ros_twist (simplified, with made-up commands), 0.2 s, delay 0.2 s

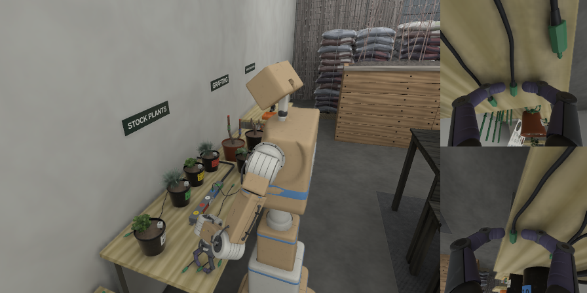R 214 -396 -1, 5 -35 -93, 97 22 -3, 25, tips 0 -22 130, 0 20 130. L 292 298 0, 17 31 -93, -93 37 -5, 26, tips 0 21 129, 0 -21 131. Base. Camera -151 977 983, 38 -83 -42, -92 -39 -5

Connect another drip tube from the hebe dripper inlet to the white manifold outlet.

right_twist: {linear: {x: 0.000, y: 0.000, z: 0.000}, angular: {x: 0.00, y: 0.00, z: 0.00}}
right_gripper: {position: 0.017}
right_thumb: {thumb_x: 0.000, thumb_y: 0.026, thumb_z: 0.000}
right_index: {index_x: 0.000, index_y: -0.024, index_z: -0.001}
left_twist: {linear: {x: -0.001, y: -0.004, z: -0.002}, angular: {x: 0.01, y: -0.03, z: 0.00}}
left_gripper: {position: 0.017}
left_thumb: {thumb_x: 0.000, thumb_y: -0.021, thumb_z: 0.002}
left_index: {index_x: 0.000, index_y: 0.028, index_z: -0.001}
cmd_vel: {linear: {x: 0.000, y: 0.000}, angular: {z: 0.00}}
